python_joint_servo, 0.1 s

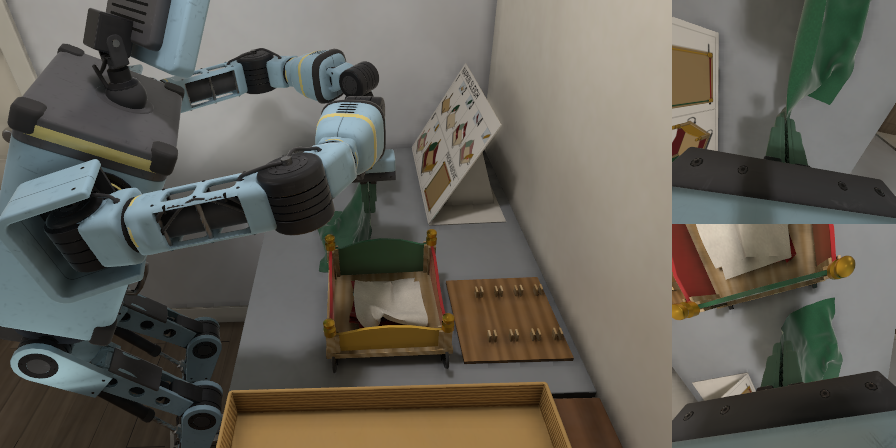R joints 131 19 -98 83 -80 87 -14, 562 -73 919, 1 -1 -100, -98 22 -1, 2. L joints 122 26 -87 76 90 -93 -53, 607 155 904, 1 0 -100, -98 22 -1, 2. Torso joints 353. Base. Camera 351 -964 1527, 12 81 -58, 98 -20 -7
right.servo_j([2.292, 0.325, -1.711, 1.440, -1.404, 1.518, -0.252])
right.gripper.move(0.002)
left.servo_j([2.131, 0.457, -1.518, 1.335, 1.565, -1.625, -0.916])
left.gripper.move(0.002)
torso.move(0.353)
base.move(0.000, 0.000, 0.000)

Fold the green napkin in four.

right.servo_j([2.264, 0.312, -1.717, 1.373, -1.415, 1.503, -0.297])
right.gripper.move(0.000)
left.servo_j([2.120, 0.411, -1.532, 1.243, 1.555, -1.607, -0.962])
left.gripper.move(0.001)
